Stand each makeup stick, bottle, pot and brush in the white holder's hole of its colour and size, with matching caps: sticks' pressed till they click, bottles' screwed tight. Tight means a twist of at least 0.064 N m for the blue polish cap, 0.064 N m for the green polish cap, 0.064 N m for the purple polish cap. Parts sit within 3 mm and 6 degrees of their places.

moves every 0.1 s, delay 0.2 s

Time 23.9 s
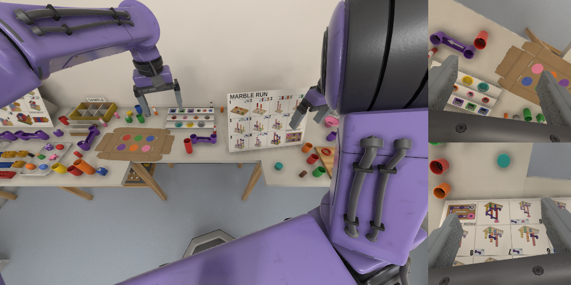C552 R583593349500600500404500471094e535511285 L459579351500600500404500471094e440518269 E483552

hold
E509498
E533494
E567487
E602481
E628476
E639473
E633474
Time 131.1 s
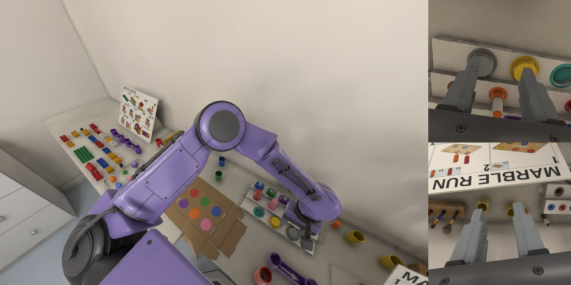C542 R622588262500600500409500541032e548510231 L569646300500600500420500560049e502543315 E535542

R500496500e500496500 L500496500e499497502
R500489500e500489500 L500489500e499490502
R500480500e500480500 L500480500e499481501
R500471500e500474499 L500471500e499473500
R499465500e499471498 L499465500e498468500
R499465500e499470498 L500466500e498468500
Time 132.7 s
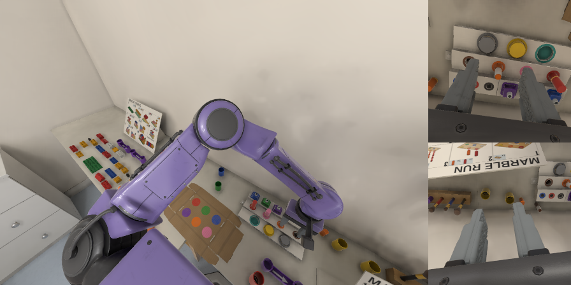C542 R623586262500600500409500541032e547511231 L569645300500600500420500560049e502543315 E535542

hold
hold
hold
B497500498
B489500493
B477500485
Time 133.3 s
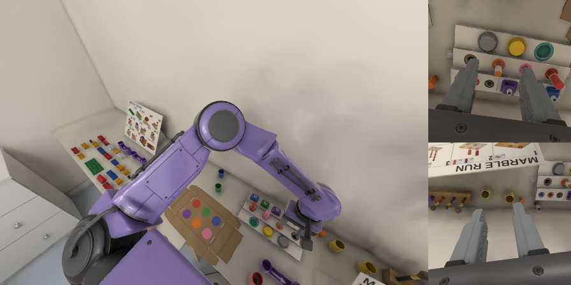C542 R622588262500600500409500541032e547510231 L569646300500600500420500560049e502543315 E535542

B464501477
R497497493 L498497495 B454501469
B445502464
B438502460
B433503457
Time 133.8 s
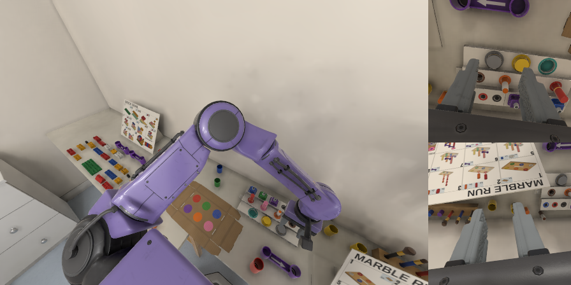C542 R622588261499600500409500541032e547510230 L569646300500600499420500560049e501543315 E535542

B430503456
B430503456
B431503458
B435503459
L500500501 B441502463
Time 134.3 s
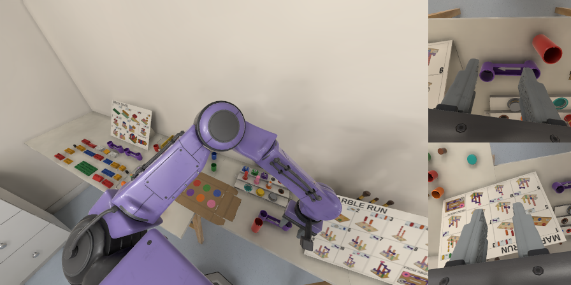C542 R622588261500600500409500541032e546510228 L569646300500600500420500560049e502543313 E535542

B449502469
B459501475
R501501504 B469501481
L501501503500500500500 B481500489
B493500494
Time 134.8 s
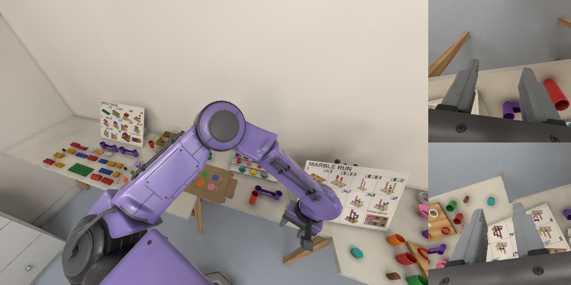C542 R623587262500600501409500541032e547510231 L570646300500600500420500560049e503543315 E535542

B504500492
B511500481
B518500467
B524499455
B529499445
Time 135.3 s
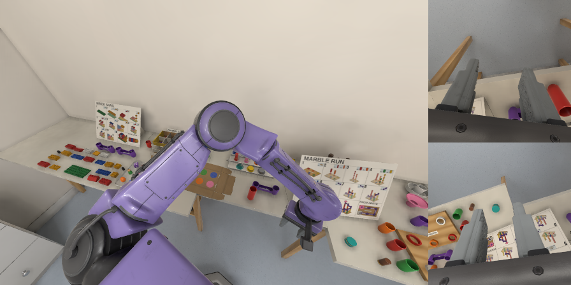C542 R623587261500600500409500541032e549510231 L570646300500600500420500560049e505543316 E535542

R502501499 B534498436
B538498429
R501500500 L501501500 B542497423
B544497419
R501500498 B546497416
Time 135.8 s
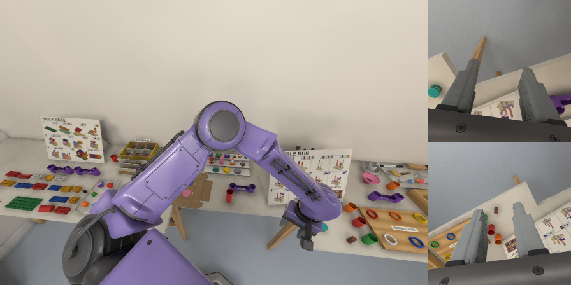C542 R623587261500600500409500541032e549510231 L570646300500600500420500560049e506543317 E535542

B546496416
B546496416
L500499499 B544497420
B541497427
B537497432
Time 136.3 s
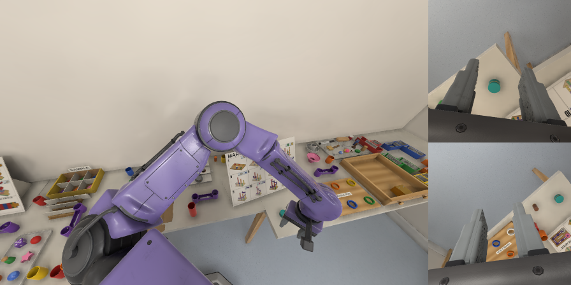C542 R623588261500600500409500541032e548510231 L570646300500600500420500560049e502543315 E535542

B532498440
R499499499 B527498452
B521499463
R498499500 L498499500 B515499473
R498499501 B508499486
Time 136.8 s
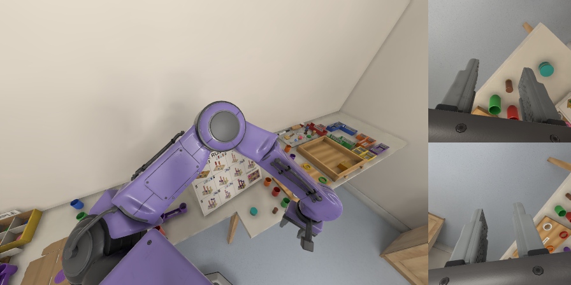C542 R622588261499600500409499541032e547510231 L569646300500600500420500560049e502543315 E535542

R498499501 L497499501
hold
hold
hold
hold
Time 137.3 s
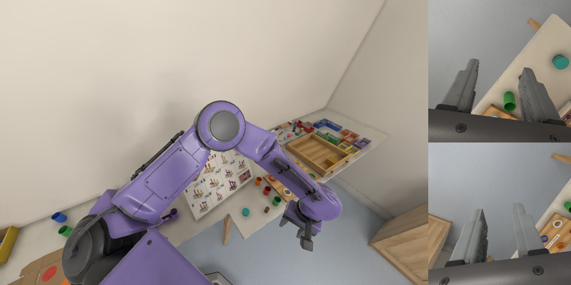C542 R623587262500600500409500541032e548510231 L569646300500600500420500560049e502543315 E535542

hold
hold
hold
L490509510500495500500 B500500500
L481519522500489500500
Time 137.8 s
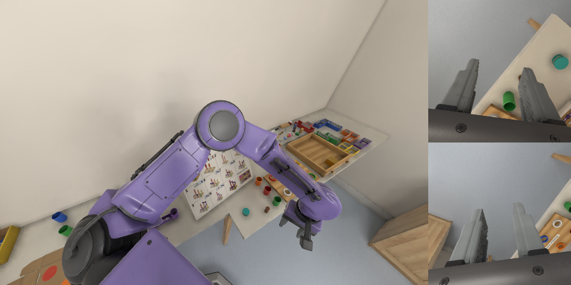C542 R623588262500600500409500541032e547510231 L569646300500600500420500560049e502543315 E535542

L471531535500482500500
L464538543500478500500e487506518
L459543547500475500500e486508520
L457545548500474500500e487512521
L457546548500474500500
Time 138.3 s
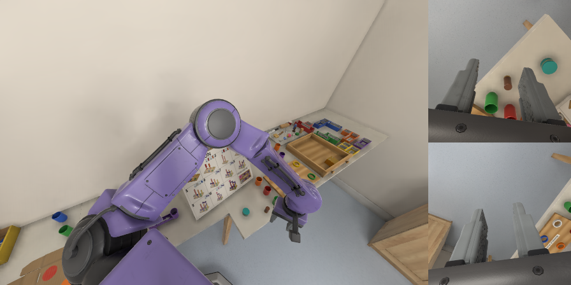C542 R623588262500600500409500541032e548510231 L561655310500600500411500545049e498544320 E535542

L459546547500475500500
L463542541500477500500
L469536535500481500500
L479524523501487500500
L488514513
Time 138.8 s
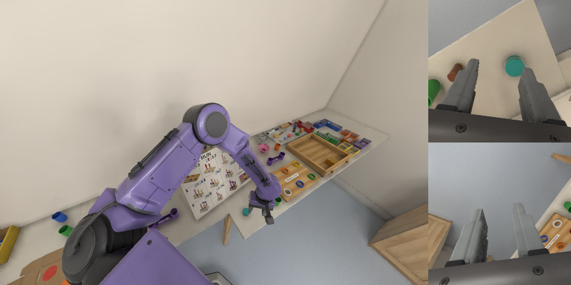C542 R623588262500600500409500541032e548510231 L547671326500600499401500517049e496549326 E535542

hold
hold
L500500500500500500500
hold
hold
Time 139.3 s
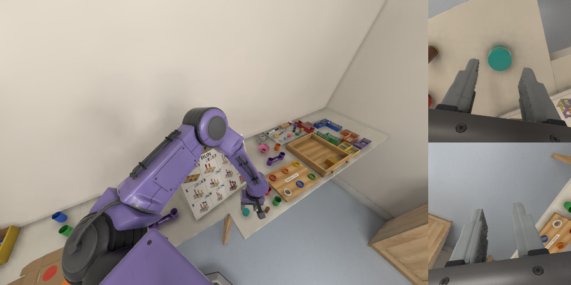C542 R623588262500600500409500541032e548510231 L542677332500600500400500505049e495552328 E535542

L499509503
L499519505
L499532505e506527506
L500538503
L500536501
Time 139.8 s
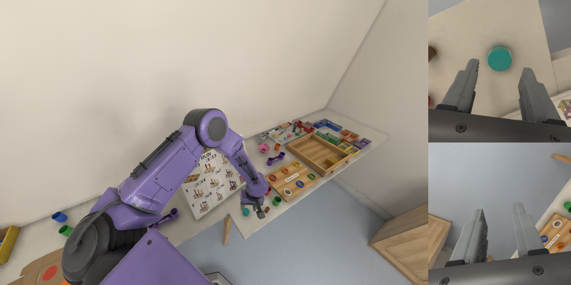C542 R623588262500600500409500541032e548510231 L542679333500600500400500505049e496554328 E535542

L500529500
L500518500
hold
hold
hold
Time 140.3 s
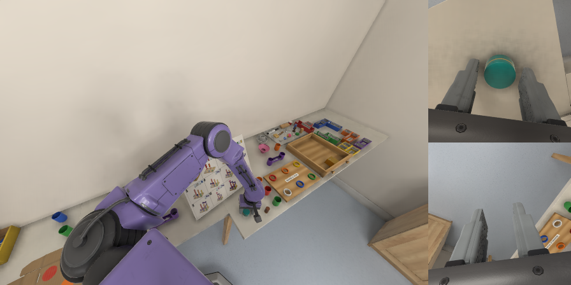C542 R623588262500600500409500541032e548510231 L542691333500600500400500506049e499564329 E535542

hold
L500500500500500500460
L500500500500500500460
L500500500500500500465
hold
